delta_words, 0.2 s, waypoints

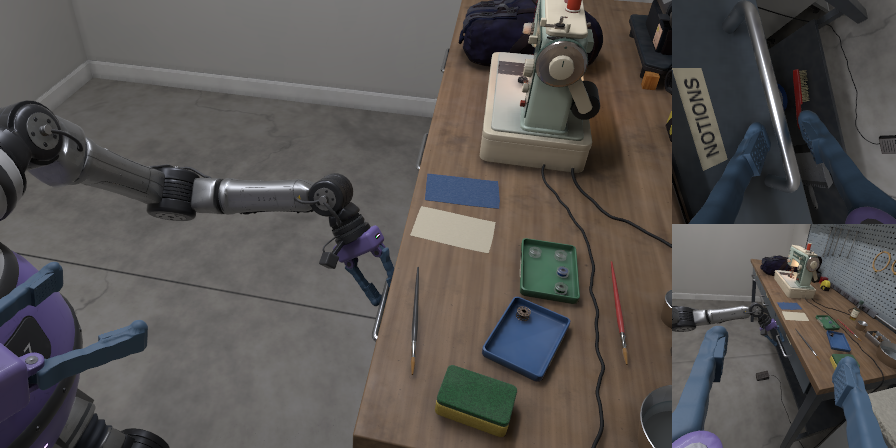R -224 418 388, 54 22 81, 82 7 -57, 100. L 90 835 811, 48 74 -47, -76 62 19, 30. Camera 874, 0 64 77, 100 0 0

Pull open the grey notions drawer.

R right 0 L down 1 tipaway 0 close 30
